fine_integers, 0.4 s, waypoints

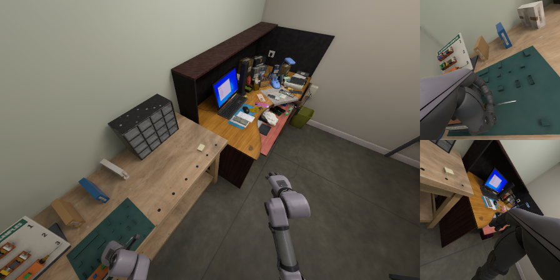R 445 -338 1108, 8 -22 -97, 100 -2 9, 96, tips 15 -12 123, 26 105 124, 5 106 125, -16 106 122, -40 102 103. L 282 416 940, 3 6 -100, -34 -94 -6, 0, tips 16 -38 108, 21 -50 110, 5 -44 65, -12 -42 58, -28 -39 52. Base. Camera 235 -7 1804, 61 -6 -79, -9 -100 0
44514,-33761,110793,20980,20286,-1380,9600,1507,-1213,12304,2592,10545,12443,500,10634,12531,-1610,10621,12173,-3973,10204,10317,28215,41602,94016,-30346,5356,-343,0,1612,-3828,10841,2105,-4952,10984,500,-4433,6475,-1165,-4192,5775,-2754,-3928,5203,0,0,0

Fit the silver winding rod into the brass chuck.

44507,-33706,110751,20984,20290,-1381,9600,1499,-1201,12307,2592,10539,12445,500,10631,12533,-1610,10615,12175,-3972,10200,10320,27813,41855,93927,-30329,5391,-274,97,1747,-4219,10706,2110,-4497,10660,500,-4441,6477,-1143,-4115,5845,-2712,-3844,5286,39,-38,10
